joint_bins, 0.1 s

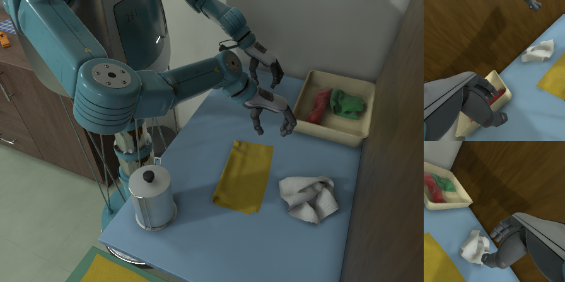R joints 74 36 -97 105 27 -57 75, 515 -102 1023, 13 3 -99, 96 25 14, 41, tips 15 19 124, 21 75 125, 4 75 125. L joints 17 40 -43 117 6 -66 50, 438 188 963, 14 -2 -99, -99 9 -14, 42, tips 15 -19 124, 21 -75 125, 4 -75 125. Torso joints 456. Base. Camera 575 -735 1582, -24 68 -70, 94 33 0

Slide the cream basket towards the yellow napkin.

128 128 128 128 128 128 128 109 128 128 128 128 128 128 128 128 128 128 128 128 128 128 128 128 111 128 128 128 128 128 128 128 128 128 128 128 128 133
